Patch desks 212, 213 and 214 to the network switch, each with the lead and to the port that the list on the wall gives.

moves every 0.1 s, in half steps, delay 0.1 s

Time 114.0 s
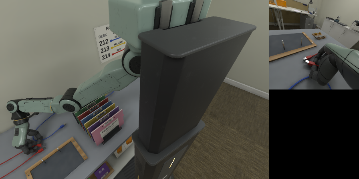C542 R357688335533594498485503401000t522542628i525567630m508555575r486552566e422617361

R500496500
R500488500e500488500
R500476500e500472500
R500464500e500464500
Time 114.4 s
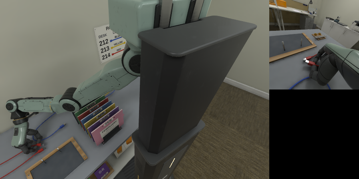C542 R357686335533594498485503401000t522542628i525567630m508555575r486552566e422616361

R503454499e503466499
R503452499e503464499
R500454500e500460500
R500458500e500460500
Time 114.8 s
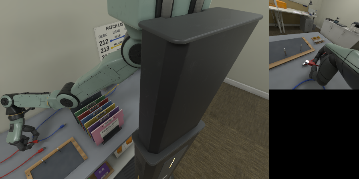C542 R358675335533594498485503401000t522542628i525567630m508555575r486552566e423608361

R500460500e500460500
R500460500e500460500
R500464500e500460500
R502464501e500460500
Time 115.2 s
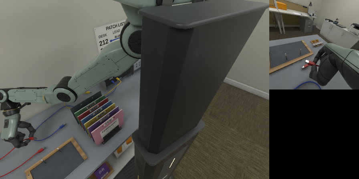C542 R357666335533594498485503401000t522542628i525567630m508555575r486552566e423599361

R502458501e500460500
R500460500e500458500
R500460500e500458500
R500460500e500460500
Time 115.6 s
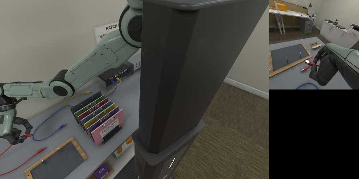C542 R358658335533594498485503401000t522542628i525567630m508555575r486552566e423590361

R500460500e500460500
R500466500e498458499
R500476500e497458501
R500488500e498476499
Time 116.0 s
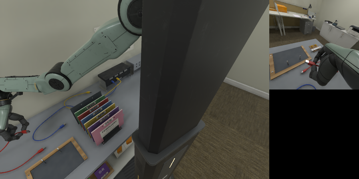C542 R357649335533594498485503401000t522542628i525567630m508555575r486552566e423581361

hold
hold
hold
hold
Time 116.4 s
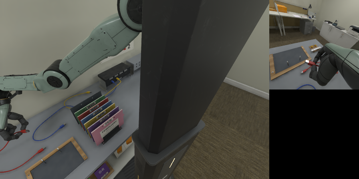C542 R357649335533594498485503401000t522542628i525567630m508555575r486552566e422578361

R498482508498512503500
R495464518495524504500
R496454523494530506500t502510496i501491495r500499501
R494450527494534506500t502512495i502489494
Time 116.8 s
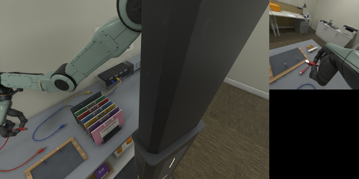C542 R356644337530595493473501404000t522542628i525567630m508555575r486552566e427583362

R494448527493534505500t502514493i502487492
R493442528492538507500t502516492i502485491
R492434530492544509500t503518490i503483489
R492428535491548509500t503520489i504481488
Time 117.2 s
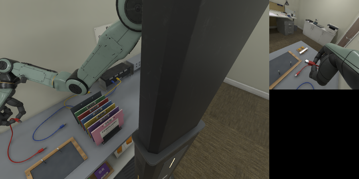C542 R355631342520596481447494415000t523542628i526567630m508555575r486551567e437593366

R492420539488554509500
R491412541487558511500t503522488i504480487
R492406543483560509500
R492400546479562509500
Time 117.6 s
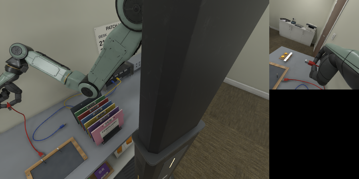C542 R352613351501595468418482445000t522542628i525567630m508555575r486551567e447600369

R493394549473562508500
R494392552467560509500
R496390553463556509500
R498392552458552509500
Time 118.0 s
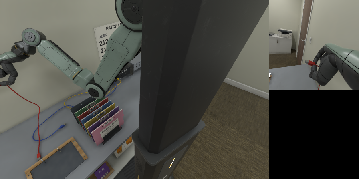C542 R350589361477585453405470493000t523542628i525568630m508555575r486551567e454604372

R498392552454550509500
R502392549449546508500
R507398552451544509500
R514404553454544509500
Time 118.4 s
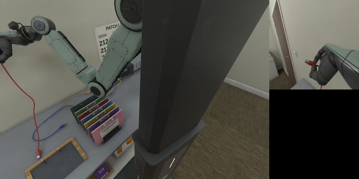C542 R349564372451563439413470539000t523542628i525568630m508555575r486551567e456605375

R530422556458540509500
R548446557468534507500
R558470556478528506500
R562486553486522504500
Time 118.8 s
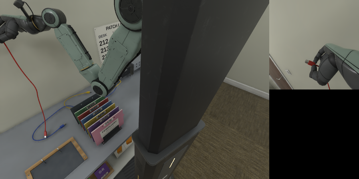C542 R357548384430542442430480569000t523542628i525568630m508555575r486551567e459606377

R562498549490518501500
R561506546491516500500
R561518543493514496500
R559530542493514492500
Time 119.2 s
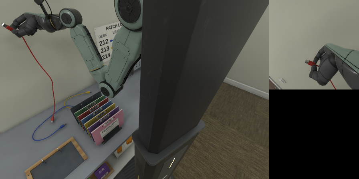C542 R371547395422536449441486580000t523542628i525568630m508555575r486551567e468609378

R553544537492512489500
R547554531492510486500
R542560528493510484500
R539562524494508483500
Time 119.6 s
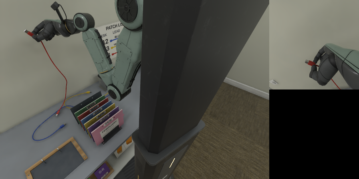C542 R382557403420539454448496586000t523542628i525568630m508555575r486551567e478613376

R532554520494506485500
R525540516495506488500
R515524511t503521488m500499500
R505510503t503519490i504481489
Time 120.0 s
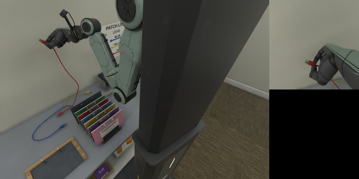C542 R389568408422545456453504588000t523542628i525568630m508555575r486551567e485615372

Rt502514493i502485492m500500499r500501499
Rt502510495i502489494
Ri501490494
Rt501510495m500500501
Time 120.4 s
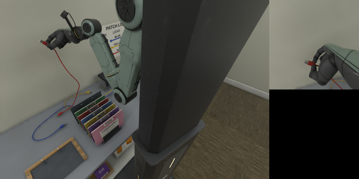C542 R389569408422545456453504588000t523542628i526567631m508555574r486552566e486615372

Rr500500501
hold
hold
hold
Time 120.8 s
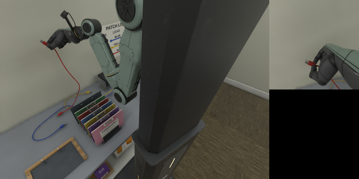C542 R389569408422545456453504588000t523542628i525567631m508554575r486552567e486615372

hold
hold
hold
hold
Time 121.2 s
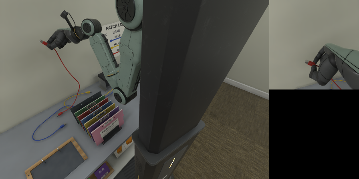C542 R389569408422545456453504588000t523542628i525567631m508554575r486552567e486615372

hold
hold
hold
hold
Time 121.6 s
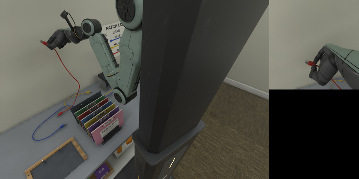C542 R389569408422545456453504588000t523542628i525567631m508554575r486552567e486615372

hold
R515512511496506495500
R530526524493514492500
R547540538492522489500
R559554547488526484500t501511495i502489494
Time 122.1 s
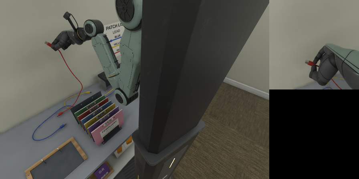C542 R394573411421547460460509591000t523542628i525567631m508554575r486552567e488616370

R567560552487530481500
R570562555487532481500t502513493i503487492
R569562557487532481500t502516492i503485491
R569562557487532481500t502518491i503483489
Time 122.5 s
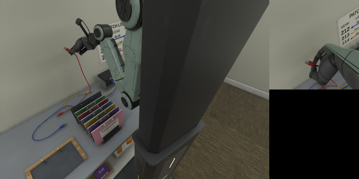C542 R409587424420554473483523596000t523542628i527567631m508554575r486552567e496617365

R573558557487532481500t502520489i501481487
R577552559489534482500t503521488i503479486
R582544562490536485500
R587538562492536489500
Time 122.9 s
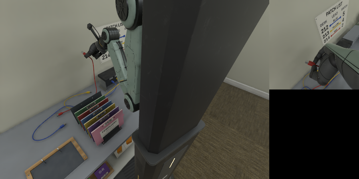C542 R426599437422561488511532594000t522542628i525567631m508554575r486552567e500618361

R591530563494534490500
R594520562496536491500
R596510563498536495500
R597502564500536496500
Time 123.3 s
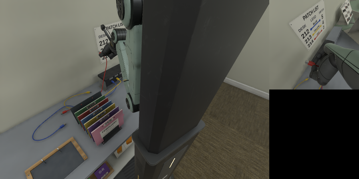C542 R447605451424565505537535586000t522542628i525567631m508554575r486552567e501618360

R600496563501536498500
R600494563503536499500
R600494563503536499500
R600492563503536499500
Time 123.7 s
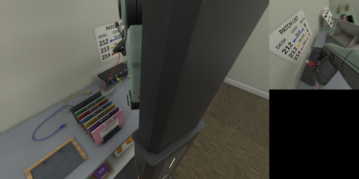C542 R469604465429565525558535573000t522542628i525567631m508554575r486552567e502618363

R598492562503536499500
R598494562501536498500
R599504553499538497500
R595522539496540495500
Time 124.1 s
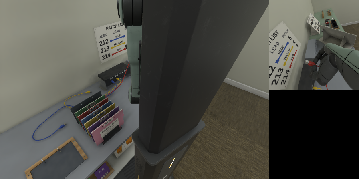C542 R492603479438565544575535556000t522542628i525567631m508554575r486552567e503617370

R570552505489538491500
R542578471483532490500
R521590450481528489500
R512590442480524491500t504520489i504481487
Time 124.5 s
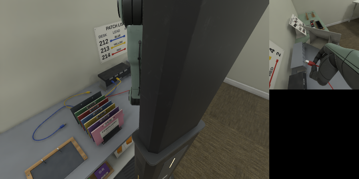C542 R507617478454573551588535531000t522542628i525567631m508554575r486552567e504617368

R507590442480522491500i504480487
R509592443478522490500t504518490i504482488
R508594445477522492500i503483489
R507594451478520490500t503514493i503486492r500500499
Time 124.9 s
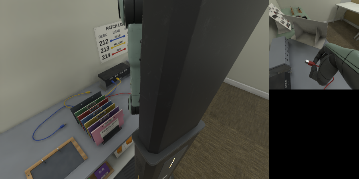C542 R509638465467583545594532509000t522542628i525567631m508554575r486552567e503618355

R506596469480516487500
R504598489483514481500t502514493
R502594513487510479500t502512494i503488493
R500588532489506478500t502514493i503486492
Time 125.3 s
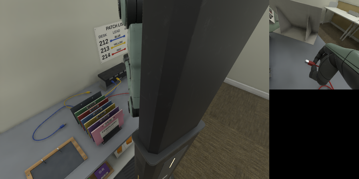C542 R511660459483592536598521493000t523542628i525567631m508554575r486552566e504618352

R499580543493502475500t502516492i502484490r500500501
R497572546493500475500t502520489i502481487
R499566543496500479500t503522488i503479486
R500560537498500483500
